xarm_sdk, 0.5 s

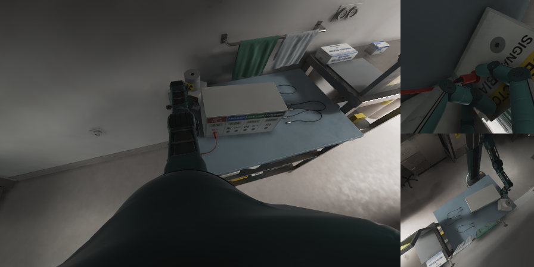R 709 -98 53, 50 -43 -75, 57 -49 66, 33, tips 0 30 106, 20 11 147, -19 11 151. Base. Camera 96 -15 753, 50 -11 -86, -22 -98 0
arm.set_servo_cartesian([708.7, -98.3, 53.4, 138.5, 0.1, 49.1])
arm.set_gripper_position(190)
arm.move_thumb(0.0, 29.9, 106.2)
arm.move_index(19.9, 11.5, 147.2)
arm.move_middle(-18.6, 10.7, 150.6)
base.move(0.0, 0.0, 0.0)

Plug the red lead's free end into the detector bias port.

arm.set_servo_cartesian([708.6, -98.3, 53.0, 138.5, 0.1, 49.1])
arm.set_gripper_position(162)
arm.move_thumb(0.0, 29.8, 106.2)
arm.move_index(17.0, 10.0, 153.3)
arm.move_middle(-14.9, 8.5, 152.3)
base.move(-0.1, 0.0, 0.0)
